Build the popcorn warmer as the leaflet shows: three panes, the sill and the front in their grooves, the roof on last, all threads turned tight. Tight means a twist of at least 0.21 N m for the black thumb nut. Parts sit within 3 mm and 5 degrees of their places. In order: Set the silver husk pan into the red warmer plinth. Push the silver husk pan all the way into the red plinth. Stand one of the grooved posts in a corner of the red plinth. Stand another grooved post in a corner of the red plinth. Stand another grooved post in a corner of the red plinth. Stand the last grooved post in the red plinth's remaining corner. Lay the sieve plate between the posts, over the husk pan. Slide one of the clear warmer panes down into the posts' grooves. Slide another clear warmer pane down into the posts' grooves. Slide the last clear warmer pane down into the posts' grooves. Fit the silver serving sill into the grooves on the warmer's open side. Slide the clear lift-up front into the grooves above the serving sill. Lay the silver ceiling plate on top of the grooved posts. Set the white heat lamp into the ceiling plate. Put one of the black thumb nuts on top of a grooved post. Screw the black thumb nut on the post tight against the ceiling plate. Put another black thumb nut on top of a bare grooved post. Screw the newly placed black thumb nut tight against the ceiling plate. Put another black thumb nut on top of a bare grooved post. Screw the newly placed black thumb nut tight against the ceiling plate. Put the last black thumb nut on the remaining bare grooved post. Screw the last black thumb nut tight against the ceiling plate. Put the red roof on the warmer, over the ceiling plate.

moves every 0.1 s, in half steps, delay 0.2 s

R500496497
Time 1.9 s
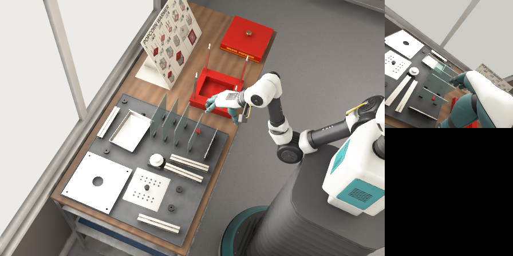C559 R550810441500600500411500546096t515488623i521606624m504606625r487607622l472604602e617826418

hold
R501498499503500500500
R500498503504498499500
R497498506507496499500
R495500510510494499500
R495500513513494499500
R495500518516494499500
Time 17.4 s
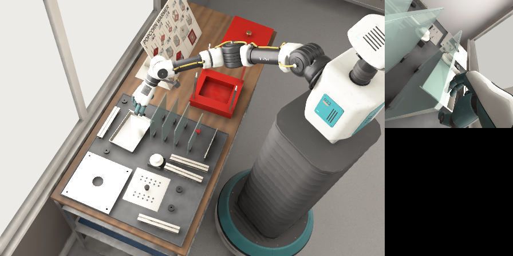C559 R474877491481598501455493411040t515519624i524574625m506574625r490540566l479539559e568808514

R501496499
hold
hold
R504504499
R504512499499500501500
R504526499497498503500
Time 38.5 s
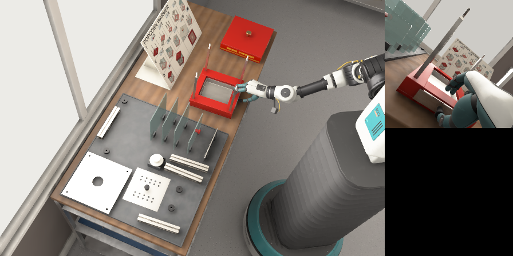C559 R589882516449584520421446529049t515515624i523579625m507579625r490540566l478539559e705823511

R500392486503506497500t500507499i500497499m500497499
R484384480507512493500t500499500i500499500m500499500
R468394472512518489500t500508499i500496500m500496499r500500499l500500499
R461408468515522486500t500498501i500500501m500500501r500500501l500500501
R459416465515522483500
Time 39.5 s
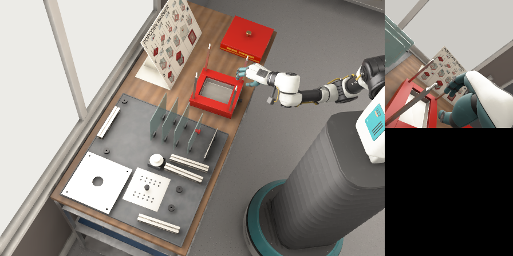C559 R579837505476589538418460541037t515521625i523573626m507573626r490540567l478539560e677840484

R446466463489478456500
R453480467484468463500
R460494469481462468500
R465502472481456474500
R465508472481454477500
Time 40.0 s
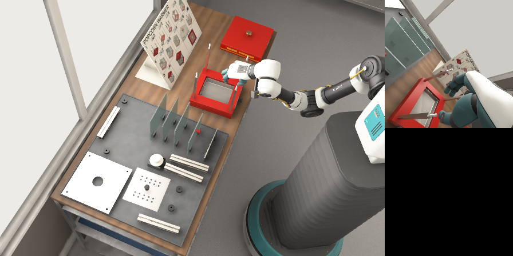C559 R566829495506596528404498526038t515520625i523573626m507573626r490540567l478539560e645833477

R467512474481452480500
R468518475481452485500
R472524477483448494500
R475530479484448501500
R479534481483446505500
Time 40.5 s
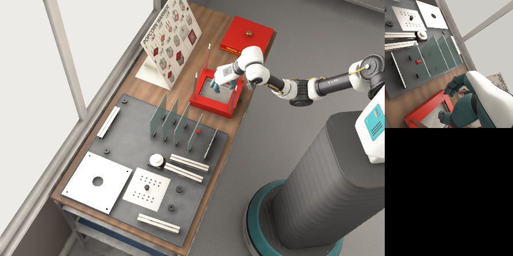C559 R557833488515597516403518482038t515520625i523573626m507573626r490540567l478539560e637826485

R479536481483446508500
R479538481484446509500
R479536481486448508500
R481532482487452507500
R483530485487458507500
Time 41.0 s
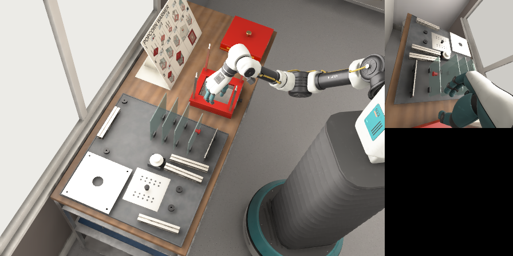C559 R550843483505600508424509436038t515520625i523573626m507573626r490540567l478539560e637823492

R488520490490468507500
R493512493493480504500
R499502496497490503500
hold
R503498497500500500500
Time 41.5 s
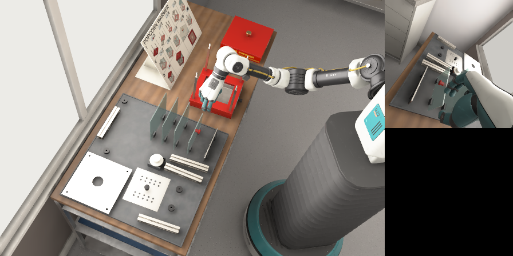C559 R546849480499600500446499416038t515520625i523573626m507573626r490540567l478539560e633820492

hold
hold
R501496499
hold
R506496500
hold
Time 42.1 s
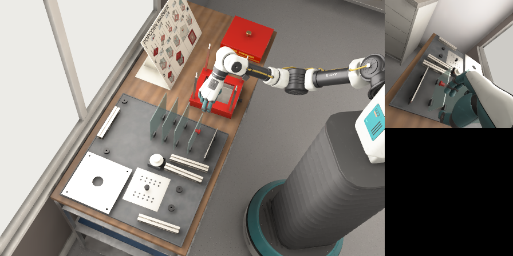C559 R546849480499600499446499416038t515520625i523573626m507573626r490540567l478539560e633820491

hold
hold
R503496497 B502503502
B508511508
B516523517
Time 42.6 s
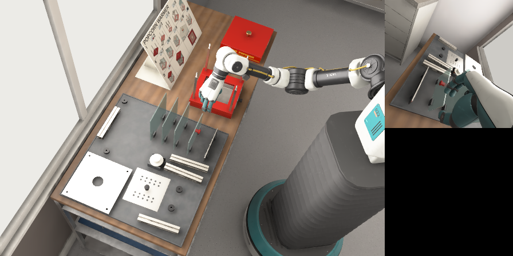C559 R547849479499600499446499416038t515520625i523573626m507573626r490540567l478539560e633820491

B524534526
B530543532
B532546534
B532546533
B528539529
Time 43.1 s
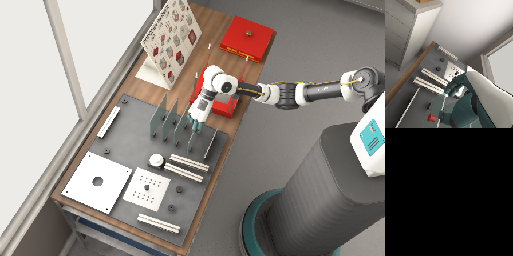C559 R530849443499600499455499411038t515520625i523573626m507573626r490540567l478539560e616821464

B521530523
B512518514
hold
hold
hold
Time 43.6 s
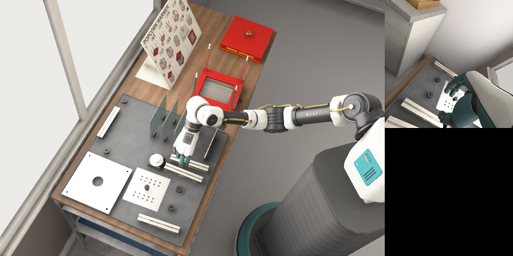C559 R521849417499600500461500408038t515520625i523573626m507573626r490540567l478539560e606821446

hold
hold
hold
hold
hold
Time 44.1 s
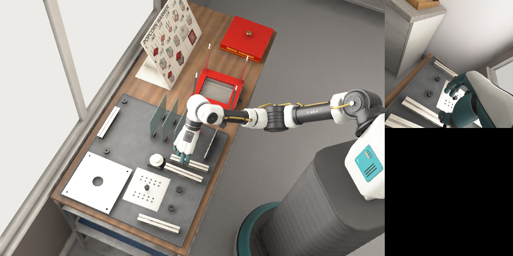C559 R521849418499600499461499408038t515520625i523573626m507573626r490540567l478539560e605821445

hold
R503510500
R503528497
R504556496
R504576499
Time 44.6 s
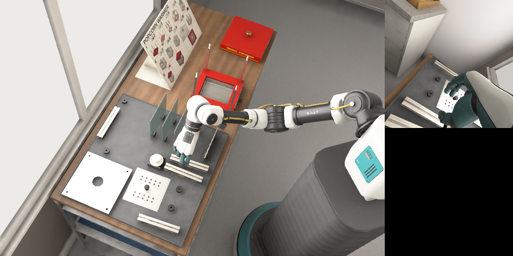C559 R521852419500600499461499408038t515520625i523573626m507573626r490540567l478539560e606821445

R504588502
R504586502
R506566500
R504540499
R503516500501500501500
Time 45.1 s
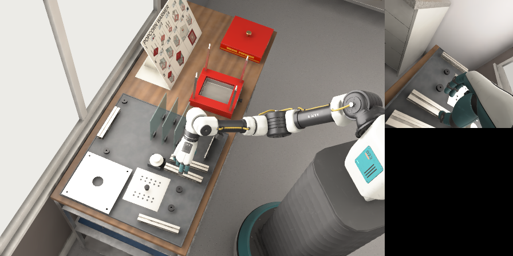C559 R522874419500600499461499408038t515520625i523573626m507573626r490540567l478539560e608824441

hold
hold
hold
R503502497
R503512497
R501524499501500499500
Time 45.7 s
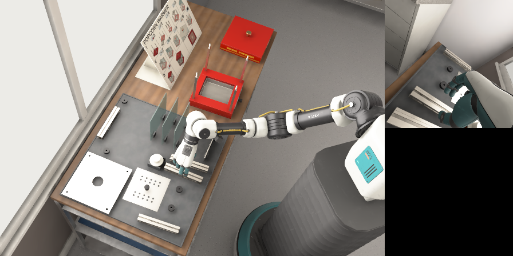C559 R522876419499600500461499408038t515520625i523573626m507573626r490540567l478539560e608825440

R501532499
R502538496
R502538496
R501528499
R501516499
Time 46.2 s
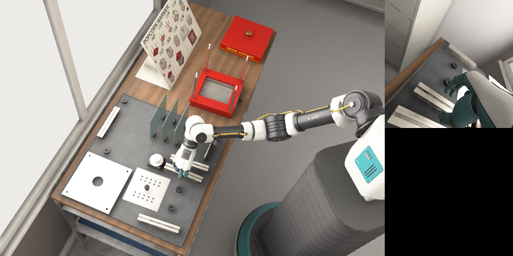C559 R522886419500600500461500408038t515520625i523573626m507573626r490540567l478539560e607824437

R501506499
R504500499
hold
Rt500506500i500494500m500494500
R501496499
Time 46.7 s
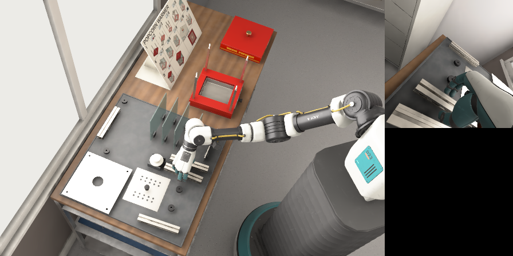C559 R522889419500600500461500408038t515520625i523573626m507573626r490540567l478539560e606824436

Rt500506500i500493500m500494500
Rt500505500i500493500m500494500
Rt500505500i500493500m500494500
Rt500500499i500497499m500498499
Rt501510497i499494498m499496498r500500498l501500499
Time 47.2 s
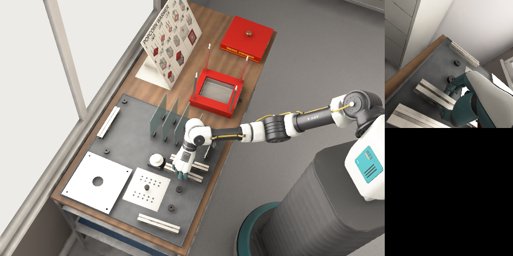C559 R522889418500600500461500408023t515527625i524565626m507565626r490540567l478539560e606824436

Rt502520494i499491497m499493496r500500497l501500497
R503494500t503526491i498488496m499490495r500500497
R501484499t502525492r500500497l501500497
R503470497i498487496m500489496r500500497l501500498
R503452497r500500497l500500498
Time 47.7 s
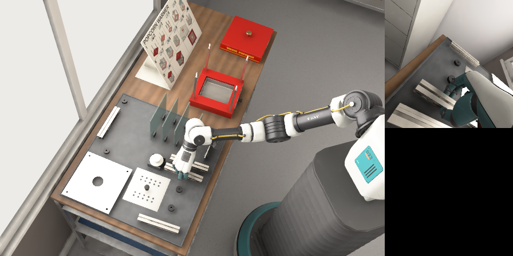C559 R522888419500600500461500408021t515529624i523564626m506564625r490540563l479540557e606824437

R503440500r500500497l500500498
R501446499
R503462497t503524492r500501497l500501498
R503480497
hold
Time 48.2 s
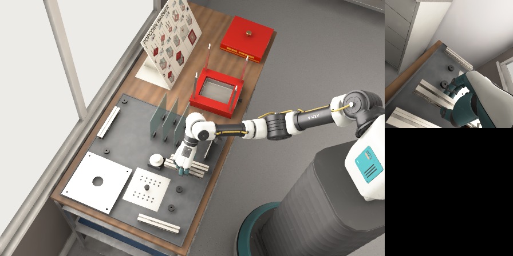C559 R522877418500600500461500408021t515529624i524564626m507564625r490540559l479540554e608825439

Rr500501498l500501498
hold
hold
R503488506507496502500r499501499
R504478513513494502500
R506462521521488505500
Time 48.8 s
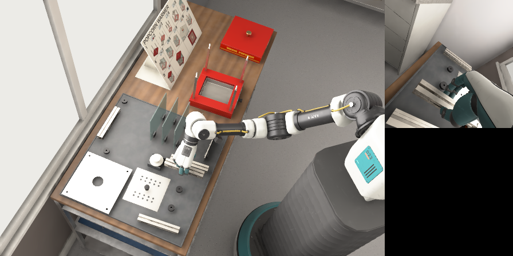C559 R522876419500600502462502408021t515529624i524564626m507564625r490541556l478541551e608824440

R509448533531482507500
R512436541541478511500
R513430548545476510500
R514428550548474510500
R513428551549472509500
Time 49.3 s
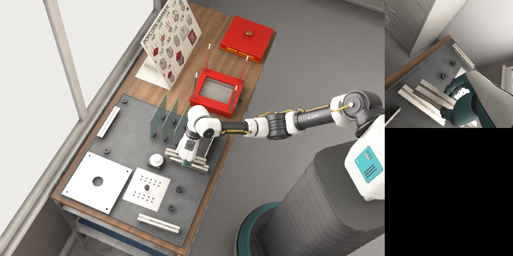C559 R523863430491595530476527407021t515529624i524564626m507564625r490542556l478542551e608825440

R513430551551472507500
R513434551549470506500
R514440550547470500500
R513444551547470497500
R513446551547470494500
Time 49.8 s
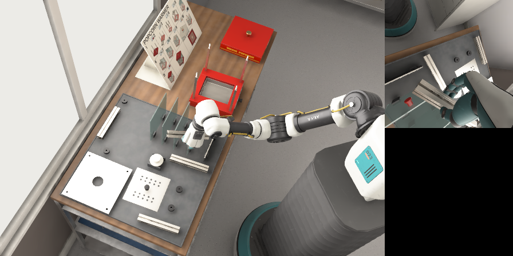C559 R526846445473574562496563423021t515529624i524564626m507564625r490542556l478542551e607825436

R513448551548470493500
R513448551548468493500
R513450551547468491500
R514452553546470490500
R513454554546470490500
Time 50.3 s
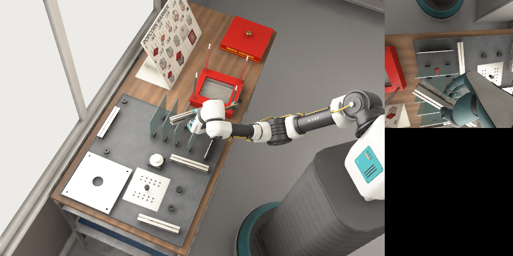C559 R528832459457547577518588456021t515529624i524564626m507565625r490542556l478542551e608826434

R513458554546470487500
R511460553546470484500
R513462551546472482500
R513464554546472482500
R514464553546472482500t504524492i498486495m499488495r500501500
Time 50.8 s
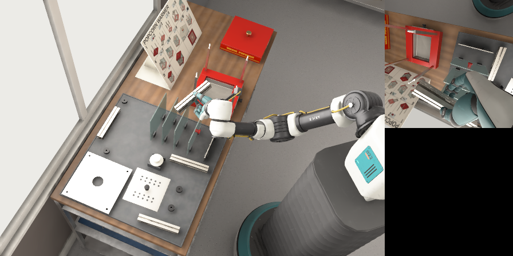C559 R530821474440522577536593502021t515529624i524564626m507565625r490542556l478542551e612828440

R513464554546474482500
R513464554544474480500
R513466554546474479500
R513470554546476479500
R511472553545478477500
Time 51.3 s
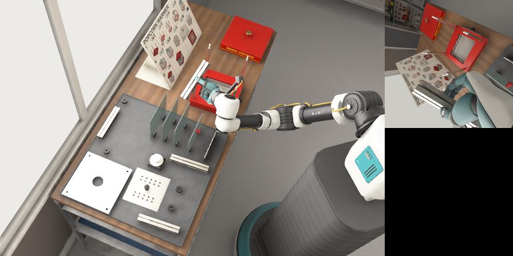C559 R532812488424505565546575547021t515529624i524564626m506564625r490542556l478542551e622828455

R511474553545478477500
R511474553545480477500
R511476553545480477500
R511476553546480476500
R511484550543482476500
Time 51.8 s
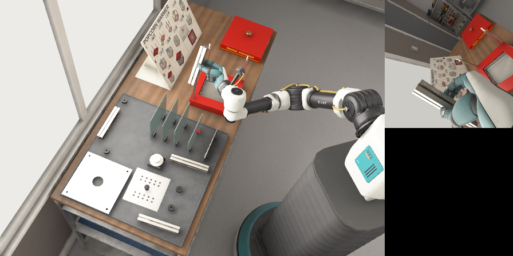C559 R534806502413499549545539580021t515528624i524563626m506564625r490542556l478542551e635818478

R509494544537484478500
R506510533529486484500
R504524521522490488500
R501530510513496493500
R500528503
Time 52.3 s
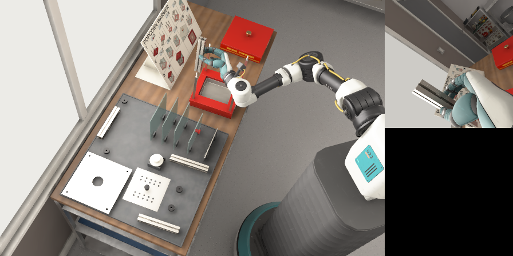C559 R535807512407501537537504593021t515528624i524563626m506564625r490542556l478542551e643798495

R499516499
R500504497
R500496497500498500500
hold
hold
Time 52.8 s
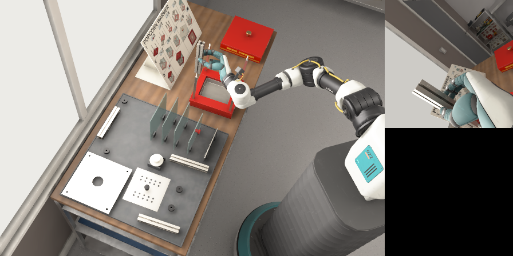C559 R535812513407502536536502593021t515528624i524563626m506564625r490542556l478542551e644803492

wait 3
R500496494
hold
R499496496
hold
hold
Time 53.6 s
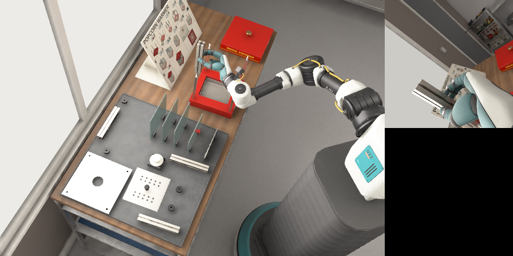C559 R535812513407502536536502593021t515528624i524563626m506564625r490542556l478542551e644803492

hold
R499498499
R497502500
R499504501
R499504501
R499506499
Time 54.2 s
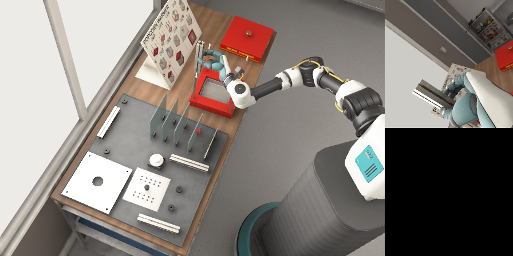C559 R535812513407502536536502593021t515528624i524563626m506564625r490542556l478542551e644805491

R500508497
R500508497
R500506497
R500506497
R500508497
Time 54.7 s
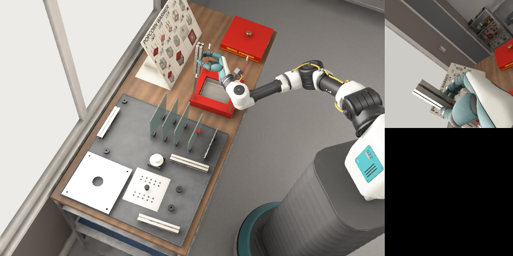C559 R534815513407502536536502593021t515528624i524563626m506564625r490542556l478542551e645808489

R500508497
R500508497
R501508499
R501508499
R500506497
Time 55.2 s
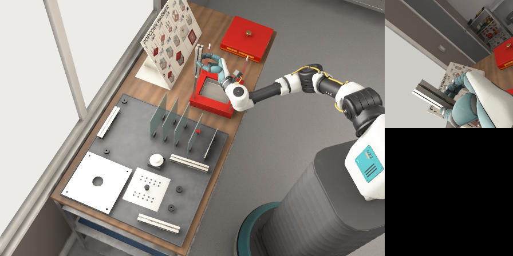C559 R534818513407502536536502593021t515528624i524563626m506564625r490542556l478542551e645811487

R500506497
R500508497
R500508497
R500508497
R500506497
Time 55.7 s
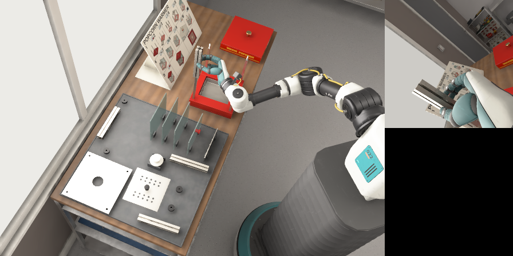C559 R534821513407502536536502593021t515528624i524563626m506564625r490542556l478542551e645813485

Rm499490496
R501500499
hold
hold
hold
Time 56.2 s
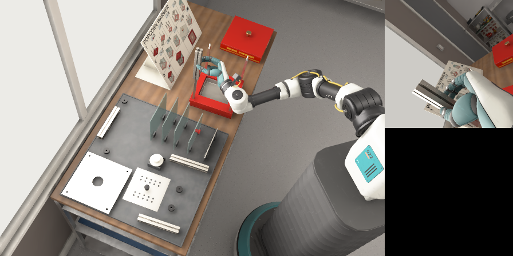C559 R534823514407502536536502593021t515528624i524563626m506564625r490542556l478542551e645814485

R502504496
R502514496501500501500
R502528496
R502542496503500503500
R504558496503500503500
R504572496
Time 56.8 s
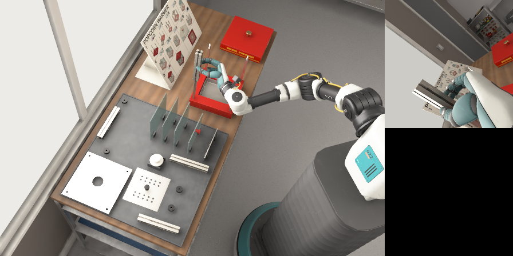C559 R535828513407501536536502593021t515528624i524563626m506564625r490542556l478542551e646819481

R503580497501500501500
R500582497
R500582497
R501578499
R501566499
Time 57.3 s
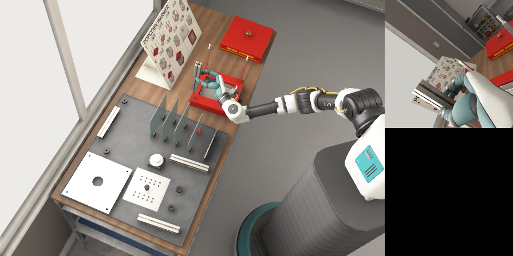C559 R535848513407499536536501593021t515528624i524563626m506564625r490542556l478542551e643828469

R500548497
R502528496
R501514499
hold
hold
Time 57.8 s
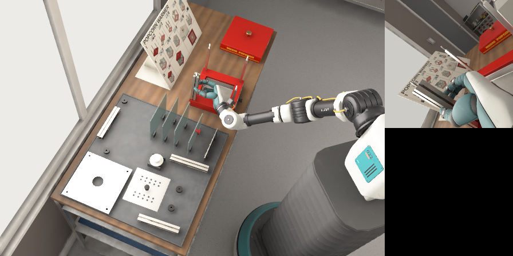C559 R535862513407498536536501593021t515528624i524563626m506564625r490542556l478542551e638831462

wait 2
Rt502519494i498490497m500492497
Rt500506498i499496499m500497499
Rt500499500i500501500m500501500
Rt500497500i500503500m500503500
Rt500496500i500505500m500505500
Rt500492500i500510500m500509500r500500503l500499501
